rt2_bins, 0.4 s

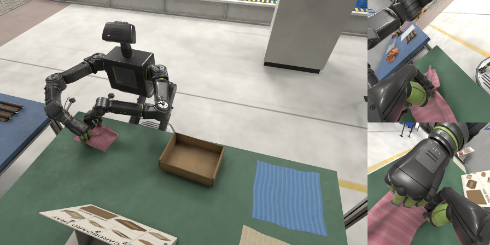R 543 8 58, 0 2 -100, -3 100 2, 0, tips 15 35 125, 21 50 125, 6 50 126, -12 47 122, -28 49 109. L 448 4 57, 0 -1 -100, -2 100 -1, 0, tips 15 -32 124, 21 -47 124, 4 -47 125, -13 -47 122, -28 -49 109. Base. Camera 1098 788 1014, -63 -25 -73, -35 94 -2

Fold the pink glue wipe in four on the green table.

0 128 128 145 128 128 128 255 128 128 128 128 128 128 128 128 128 128 128 128 128 128 128 128 128 145 128 128 128 255 128 128 128 128 128 128 128 128 128 128 128 128 128 128 128 128 128 128
